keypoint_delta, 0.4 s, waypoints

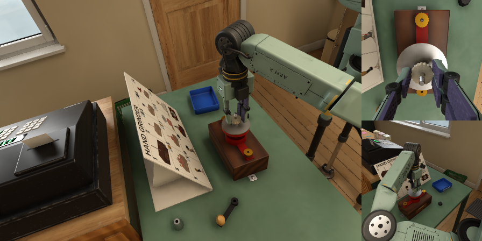R 82 493 502, 0 100 0, 96 0 29, 31. Base. Camera 672, -12 69 72, 98 17 0

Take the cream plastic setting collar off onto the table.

R500480500530501509470501491
